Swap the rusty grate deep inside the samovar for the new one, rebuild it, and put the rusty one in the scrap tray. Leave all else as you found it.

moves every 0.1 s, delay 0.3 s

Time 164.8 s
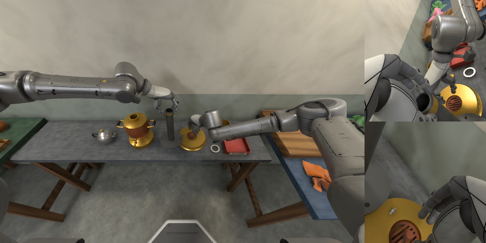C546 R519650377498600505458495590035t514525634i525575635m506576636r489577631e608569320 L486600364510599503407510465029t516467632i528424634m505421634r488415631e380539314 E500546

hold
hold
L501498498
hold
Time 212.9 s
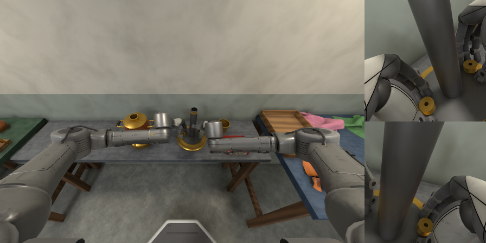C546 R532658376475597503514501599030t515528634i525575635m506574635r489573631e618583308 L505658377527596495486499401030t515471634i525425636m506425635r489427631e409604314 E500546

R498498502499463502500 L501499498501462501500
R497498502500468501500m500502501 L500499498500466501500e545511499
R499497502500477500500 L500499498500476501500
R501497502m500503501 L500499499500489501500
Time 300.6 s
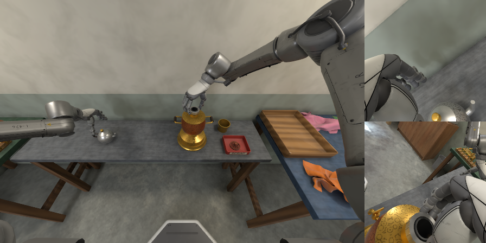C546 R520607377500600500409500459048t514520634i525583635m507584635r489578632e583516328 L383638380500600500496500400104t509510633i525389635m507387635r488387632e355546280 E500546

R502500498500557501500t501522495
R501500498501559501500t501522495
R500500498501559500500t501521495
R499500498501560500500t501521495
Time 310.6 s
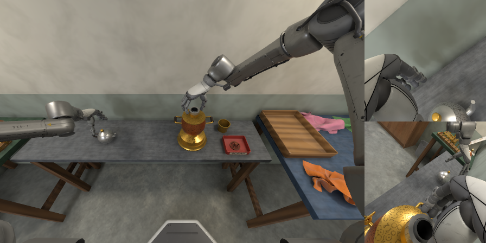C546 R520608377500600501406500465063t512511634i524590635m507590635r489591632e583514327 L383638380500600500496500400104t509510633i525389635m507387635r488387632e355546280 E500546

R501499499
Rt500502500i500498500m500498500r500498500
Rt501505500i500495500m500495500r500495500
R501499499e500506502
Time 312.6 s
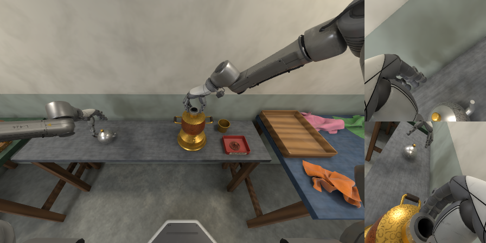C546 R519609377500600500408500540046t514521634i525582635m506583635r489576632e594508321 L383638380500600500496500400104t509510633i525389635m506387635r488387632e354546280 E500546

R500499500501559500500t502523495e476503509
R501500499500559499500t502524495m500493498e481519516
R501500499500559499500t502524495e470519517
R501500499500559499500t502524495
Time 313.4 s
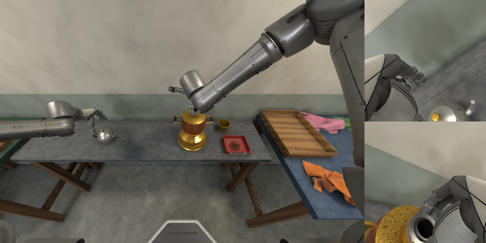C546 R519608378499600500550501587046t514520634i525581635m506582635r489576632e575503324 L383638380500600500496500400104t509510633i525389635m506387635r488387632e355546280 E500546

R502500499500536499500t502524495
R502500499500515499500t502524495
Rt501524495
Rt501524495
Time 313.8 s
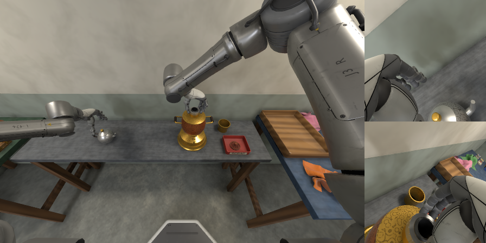C546 R519608378500600500597500523046t514520634i525581635m506582635r489576632e555509328 L383638380500600500496500400104t509510633i525389635m507387635r488387632e355546280 E500546

Rt501518497i499490499m500494499
Rt500506500i500497500m500498500
Rt500499500i500501500m500501500
Rr500501500
R501499499500496500500i500501500m500501500r500502500
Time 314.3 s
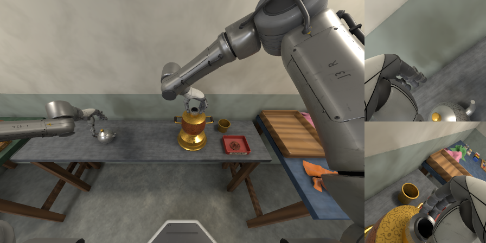C546 R519608378500600500598499520048t513518634i525582636m506583636r489576632e555509328 L383638380500600500496500400104t509510633i525389635m506387635r488387632e355546280 E500546

R500499498500477500500t500500499i500501500m500501500e508492497
R499498498500457500500t500498500i500503500m500503500r500504500
R500498496500445500500t499494500i500506500m500507500r500508500
R501499496500442501500i500506500r500511500e545490494
R502500497500442501500m500503500r500510500e550495493
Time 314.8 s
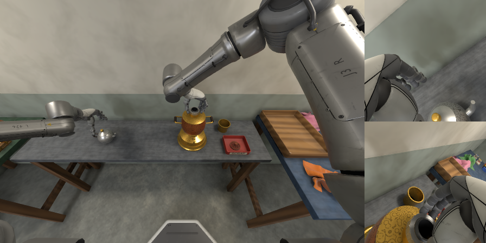C546 R519608378501600500587499548052t513517634i525584635m506585635r489579632e559506327 L383638380500600500495500400104t509510633i525389635m507387635r488387632e355546280 E500546

R501499497500442501500t500499500
R502500497499442501500e557508491
R503500497499442501500
R503499498500442501500e543508489
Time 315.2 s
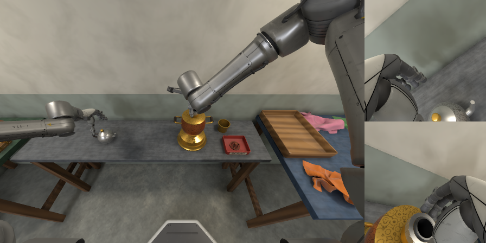C546 R519608377501600500525499597063t512511634i525589635m506590635r489590632e578503324 L383638380500600500495500400104t509510633i525389635m507387635r488387632e355546280 E500546

R503499498500442501500
R503499499499442501500
R502499500499442502500
R501497501500442502500e470494508
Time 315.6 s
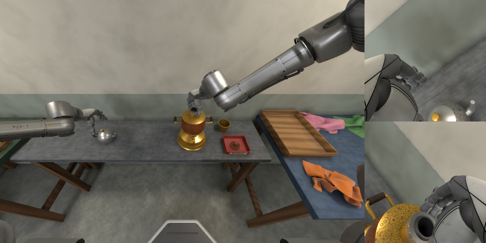C546 R519608377502600500455501589062t512511634i525590635m506590635r489591632e592505320 L383638380500600500495500400104t509510633i525389635m507387635r488387632e354546280 E500546

R501497500500442501500e476513515
R502499499499441500500e485533521
R504501499498446500500e490545523
R505501500498465500500e493535516
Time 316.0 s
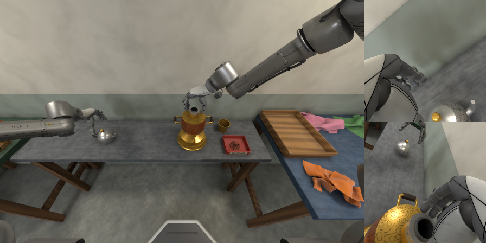C546 R519608377500600502402500518062t512511634i525590635m506590635r489591632e587503321 L383638380500600500496500400104t509510633i525389635m506387635r488387632e355546280 E500546

Re495518508
hold
R500498497500500500500
Rt500503500i500498500m500498500r500498500
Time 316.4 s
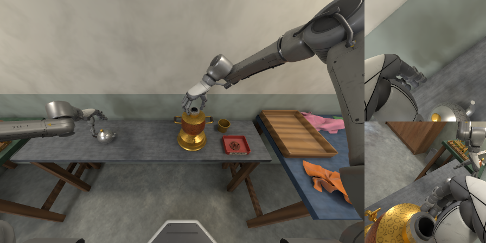C546 R520609377500600500406500467062t512511634i525590635m506590635r489591632e585514326 L383639379500600500496500400104t509510633i525389635m507387635r488387632e354546280 E500546

Rt501506500i500495500m500495500r500495500
Rm500495500e501508503
Rt501505500i500495500m500495500r500495500
Rt501504500i500495500m500495500r500495499
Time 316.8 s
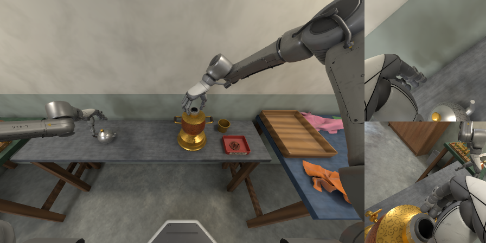C546 R520608377500600500406500467058t513514634i525588636m506588636r489589632e585515327 L383638380500600500496500400104t509510633i525389635m507387635r488387632e355546280 E500546

Ri500495500m500499500r500495499
Rt501503501i499500500r500495500
Rt500507499i499496499m500497499r500496500
Rt501516497i499491498m500494498
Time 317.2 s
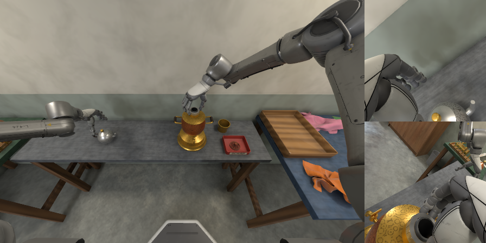C546 R520608377500600500406500467050t513518634i525583636m506585636r489583631e586516327 L383639380500600500496500400104t509510633i525389635m507387635r488387632e355546280 E500546

Rt501522495i499486498m500491498
R501499499500503500500t501521496
R501500499500522500500t501522495i499485497m500490498r500498500
R502500498500544500500t501522495i499486497
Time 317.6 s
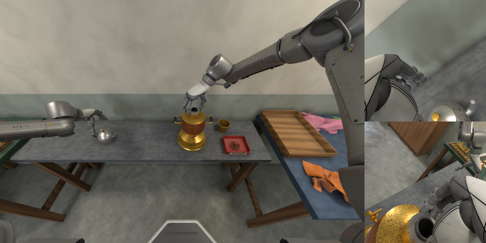C546 R520609377500600500406500467047t514521634i525583635m506585635r489579631e586516327 L383639380500600500496500400104t509510633i525389635m507387635r488387632e355546280 E500546

R502500498501556500500t501522495
R501500498501558500500t501521495
R501500498501558500500t501521495
R500500498500558500500t501521495
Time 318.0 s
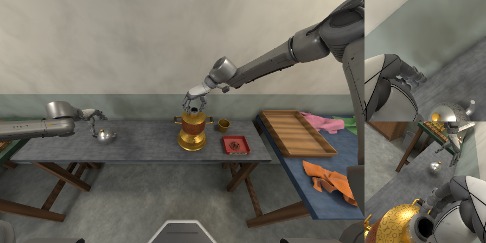C546 R519609377500600500401500516046t514521634i526582635m506584635r489577631e593510322 L383639380500600500495500400104t509510633i525389635m507387635r488387632e355546280 E500546

R500500499501558500500t501521495e476482499
R500500500501558500500t501521495i498486498e479497505
R501500499501558499500t501522495e483513512
R501500499500558499500t501523495e473514515
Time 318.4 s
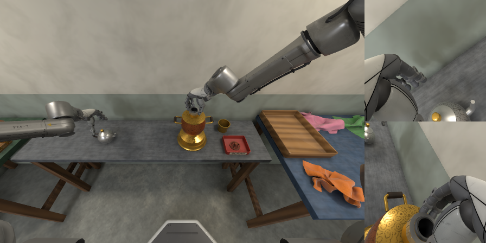C546 R519609377499600500445500583046t514520634i526581635m506584635r489577631e589500319 L383639380500600500496500400104t509510633i525389635m507387635r488387632e355546280 E500546

R501500499500558499500t501523495
R501500499500558499500t501523495m500492498e444501512
R501500499500558499500t501523495
R500500500500558499500t502523495e445509508
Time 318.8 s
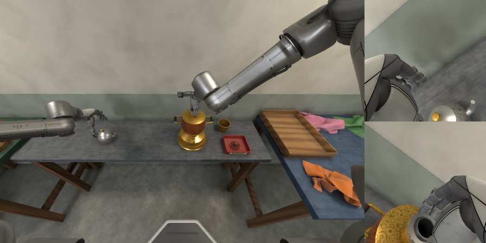C546 R519608377499600500523500597046t514520634i527581635m506583635r489577631e579503323 L383638380500600500496500400104t509510633i525389635m507387635r488387632e355546280 E500546

R500500501500559499500t502524495m500494499
R501500500500555499500t502524495
R501499500500535499500t502524495
R502500499499514499500t502523495m499492498
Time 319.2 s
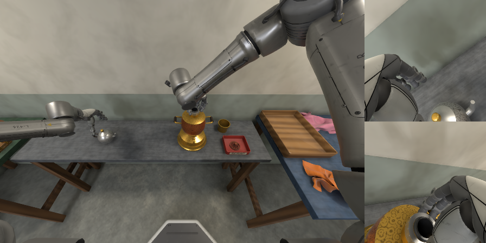C546 R519609378499600500587501550046t513519634i526581635m507582635r489577631e559505327 L383638380500600500496500400104t509510633i525389635m507387635r488387632e355546280 E500546

Rt502523495
R503499497500501500500t502523495i497489498
R501499498500500500500t502523495m500491498
Rt502523495
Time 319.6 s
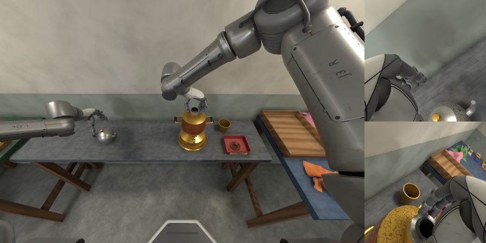C546 R519609378500600500598500521046t514520634i527580635m507584636r489577631e554509328 L383638379500600500496500400104t509510633i525389635m507387635r488387632e355546280 E500546

Rt502523495
Rt502523495
Rt502520496i497490498m500492498
R502499498t501508499i499496499m500497499
Rt500499500i500501500m500501500
R503500498r500501500
R502499498i500501500m500501500r500502500
R502494498500500500500t500500499m500501500
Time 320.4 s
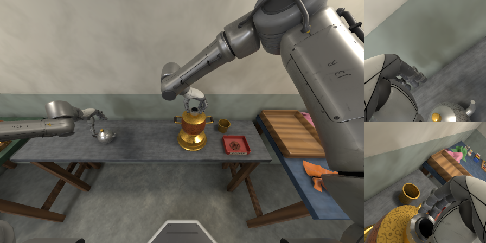C546 R519609378500600500598500521047t513520634i527581635m507584636r489577631e554509328 L383638379500600500496500400104t509510633i525389635m507387635r488387632e355546280 E500546

R501485499t500499500i500502500m500503500r500503500
R504472500500495500500t499495500i499507500m500506500r500507500
R509463502500489500500t499492500i498510500m500508500r500513500
R519469505500481500500t498490500i498511500m500510500r500514500
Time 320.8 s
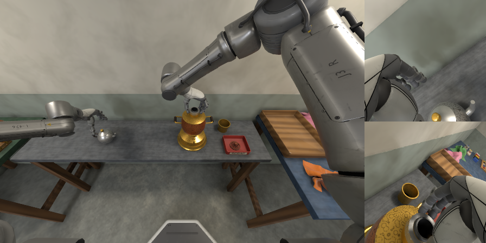C546 R519607378501600500598499521051t513517634i527582636m507586636r489579631e554507327 L383638380500600500496500400104t509510633i525389635m507387635r488387632e355546280 E500546

R529485509500474500500t498490500i499510500m500510500r500514500
R537504513500470501500t498490500i499510500m500511500r500512500e545497495
R540517514500469501500t498490500i500510500m500511500r500511500
R541524514500469500500t499492500i500508500r500508500
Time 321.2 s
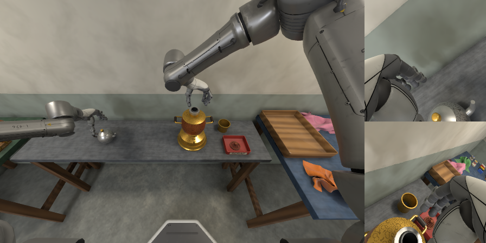C546 R523596379501600500594499535067t512510634i526592636m507594636r489591631e561500324 L383638380500600500495500400104t509510633i525389635m506387635r488387632e355546280 E500546

R540526513500468500500m500503500
R540526512500468501500m500499500e560528494
R541526513501469501500e562533491
R542527513501469501500e559536488
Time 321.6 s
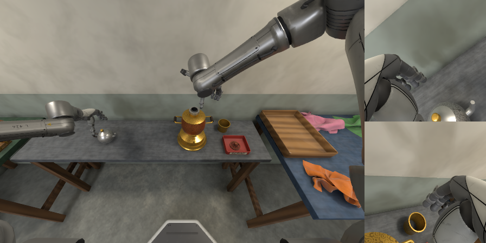C546 R540602385501600500566500575094t510497634i525606636m507608636r489606631e586503321 L383638380500600500495500400104t509510633i525389635m507387635r488387632e355546280 E500546

R542527514500469501500e554538485
R541530513500469501500e545536485
R539533513501469501500e533532488
R533539511501470501500
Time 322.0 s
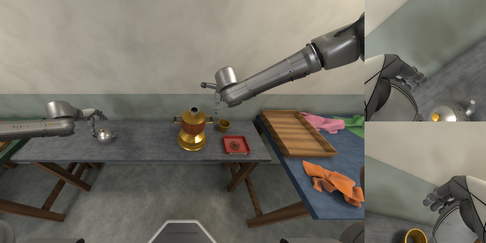C546 R556613391501600499527500596095t510496634i525606636m507606636r489606631e609516316 L383638380500600500495500400104t509510633i525389635m506387635r488387632e354546280 E500546

R527545509501472501500
R519549506500476501500
R513548503500480501500
R506539501501486501500
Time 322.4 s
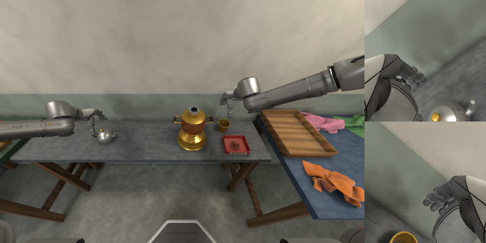C546 R570627396501600500484500599095t510496634i525606636m507606636r489606631e620528312 L383638380500600500496500400104t509510633i525389635m507387635r488387632e354546280 E500546

R503527499501492501500
R501514499
R500505499500499500500
hold
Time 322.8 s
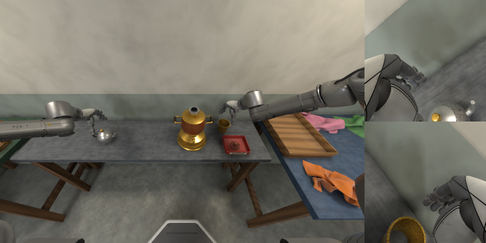C546 R574645397501600500460500592095t510496634i525606636m507606636r489607631e621541314 L383638380500600500496500400104t509510633i525389635m506387635r488387632e354546280 E500546

hold
hold
hold
hold
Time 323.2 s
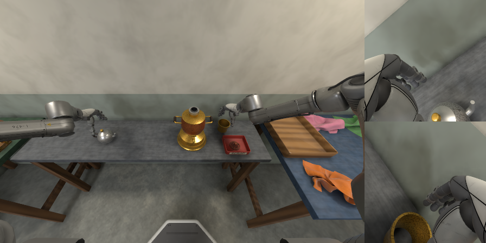C546 R574647397501600500458500591095t510496634i525606636m507606636r489606631e620542314 L383638380500600500496500400104t509510633i525389635m507387635r488387632e354546280 E500546

R500498498
hold
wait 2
R500506499
R499513499
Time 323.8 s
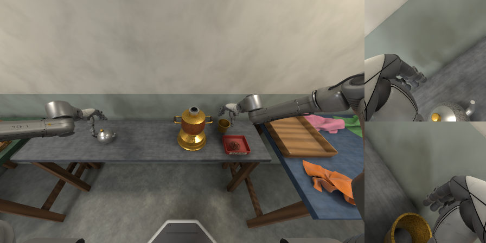C546 R574647397500600500458500591095t510496634i525606636m507606636r489606631e620542314 L383638380500600500496500400104t509510633i525389635m507387635r488387632e354546280 E500546

R499521499
R499525499501500501500
R499524499
R501518498
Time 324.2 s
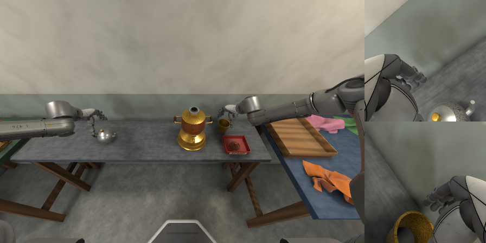C546 R574652397501600500458501591095t510496634i525606636m507606636r489606631e620547315 L383638380500600500496500400104t509510633i525389635m507387635r488387632e354546280 E500546

R501509499
hold
hold
hold
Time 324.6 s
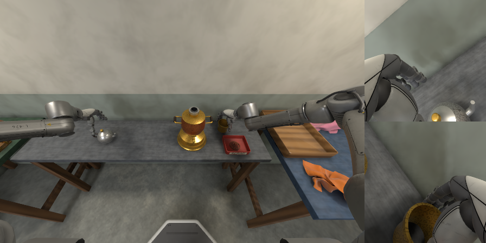C546 R574660397500600500458500591095t510496634i525606636m507606636r489606631e621555314 L383638380500600500496500400104t509510633i525389635m506387635r488387632e354546280 E500546

Rt500503500i500498500m500497500r500497500
Rt501504500i500496500m500496500r500495500
Rm500496500
Rt501504500i500497500m500496500r500495500
Rt501504500i500497500m500496500r500495500
Rt501504500i500497500m500496500r500495500
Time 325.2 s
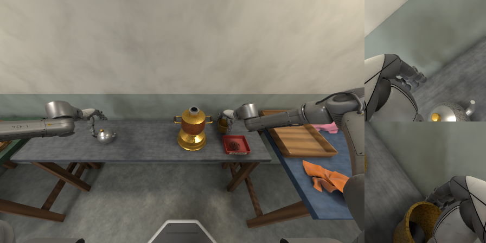C546 R574660397500600500458499591090t510498634i525604636m507604636r489604631e621556314 L383638380500600500496500400104t509510633i525389635m507387635r488387632e354546280 E500546

Rt501504500i500497500m500495500r500495500
Rt501504500i500497500m500495500r500495500
Rt501504500i500497500m500495500r500495500
Rt500499500i500497500m500495500r500495500
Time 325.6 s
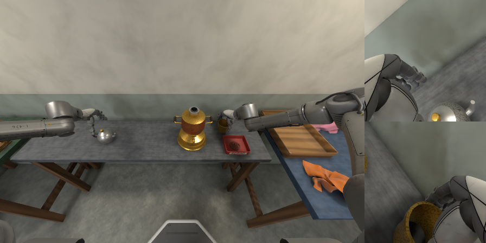C546 R574660397500600500458499591080t511503634i525600636m507599636r489598631e621556314 L383638380500600500496500400104t509510633i525389635m507387635r488387632e354546280 E500546

Ri500497500m500495500r500495500
Rt500498500i500496500m500495500r500495500
Rm500495500r499495500
Ri500496500m500500499r499495500
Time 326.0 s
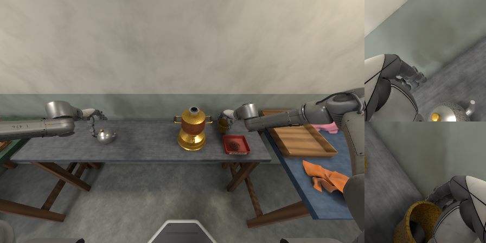C546 R574660397500600500458499591072t511507634i525596636m507593636r489592631e621556314 L383638380500600500496500400104t509510633i525389635m507387635r488387632e354546280 E500546

Ri500496500r500495500
Ri500496500r500495500
Ri500496500r500495500
Ri500495500r500495500
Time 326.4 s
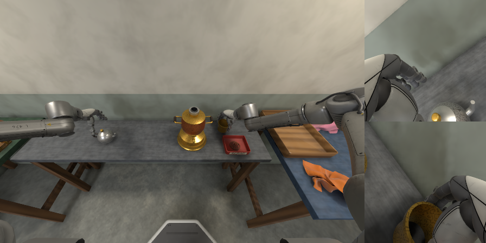C546 R574660397500600500458499591070t511504634i525592636m507589635r488585631e621556314 L383638380500600500496500400104t509510633i525389635m507387635r488387632e354546280 E500546

Rt500505500i500498499m500499500r500504500
Rt501513500i499496499m500497500
Rt501520500i499493500m500495500
Rt500517500i499491500
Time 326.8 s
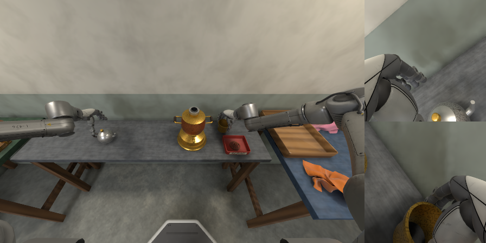C546 R574660397500600500458499591069t511504634i525588636m507590635r488579631e621556314 L383638380500600500496500400104t509510633i525389635m507387635r488387632e354546280 E500546

R500494499t500517499i499487499m500492499r500497500
R500487499t500516499i499486499r500497500
R501474499t500516499
R501460498t500516499r500497499
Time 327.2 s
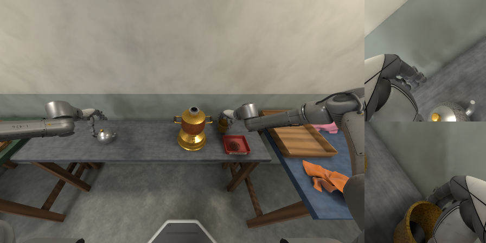C546 R574660397500600500458499591064t512510634i525589636m507590635r488585631e621555314 L383638380500600500496500400104t509510633i525389635m506387635r488387632e354546280 E500546

R500448498t500517499
R500443498t500517499e489441502
R498442498t500517499r500499500e485440501
R496441498t500517499
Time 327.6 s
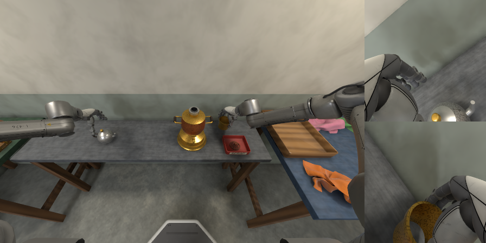C546 R574650397500600501458499591063t512509634i525588636m507588635r488582631e621547313 L383638379500600500496500400104t509510633i525389635m507387635r488387632e354546280 E500546

R489443494t500518499
R481445491t500517499
R472451488t499517499e480457495
R464458485t499517499e485470496
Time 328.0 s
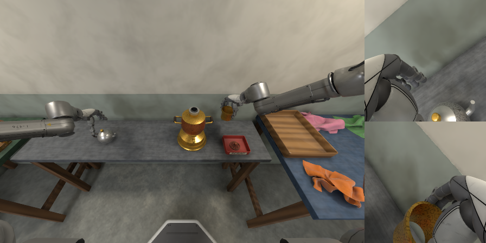C546 R572625397499600501458499591063t512509634i525588636m507588635r488581631e617519311 L383638380500600500496500400104t509510633i525389635m507387635r488387632e354546280 E500546

R457466482t499517499e491483498
R454470481t499517499e495494501
R453473481t499517499e493497503
R453474481t499517499
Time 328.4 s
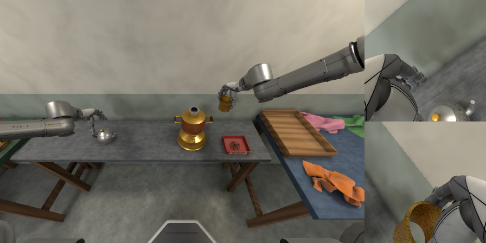C546 R560606392499600501458499591063t512509634i525588636m507588635r488581631e614506308 L383638380500600500496500400104t509510633i525389635m506387635r488387632e354546280 E500546

R452473480t499517499
R451472480t499517499
R454480481t499517499
R458492483t499517499e473493512
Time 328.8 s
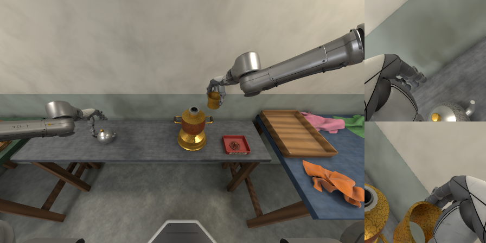C546 R540595385500600501458499591063t512509634i525588636m507588635r488581631e609502309 L383638380500600500496500400104t509510633i525389635m507387635r488387632e354546280 E500546

R469505487t499517499
R484514492t498517499
R496514496t498517499
R501507499t498517499
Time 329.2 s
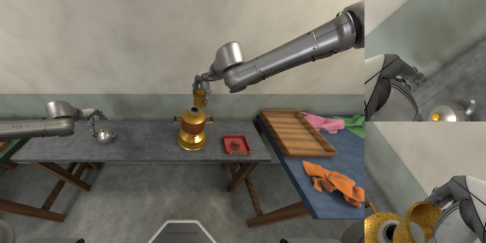C546 R522589378500600501458500591063t512509634i525588636m507588635r488581631e600499313 L383638380500600500496500400104t509510633i525389635m507387635r488387632e355546280 E500546

Rt498517499
Rt498517499
Rt498517499
R501502498t498517499
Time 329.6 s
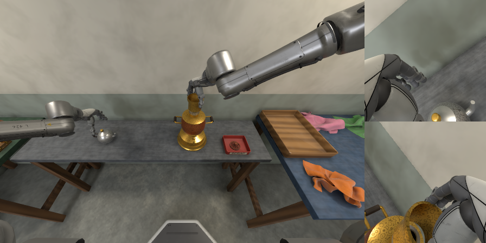C546 R519594377500600500458500591063t512509634i525588636m507588635r488581631e600502315 L383638380500600500496500400104t509510633i525389635m506387635r488387632e354546280 E500546

R501507498501500500500t498517499
R501512498502500500500t498517499
R501514498t498517499
R501515499t498517499
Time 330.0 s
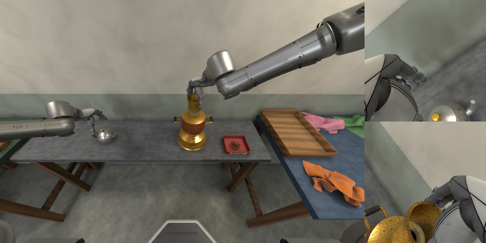C546 R519594377500600500458499591063t512509634i525588636m507588635r488581631e600503315 L383638380500600500496500400104t509510633i525389635m506387635r488387632e355546280 E500546

R501515499t498517499
R501515499t497517499
R501512498t497517499
R501508498t497517499
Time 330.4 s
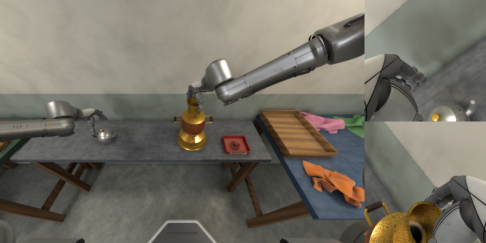C546 R519601377500600502458498591063t512509634i525588636m507588635r488581631e601510318 L383638380500600500496500400104t509510633i525389635m507387635r488387632e355546280 E500546

Rt497517499
Rt497517499
Rt497517499r501500500
Rt497517499
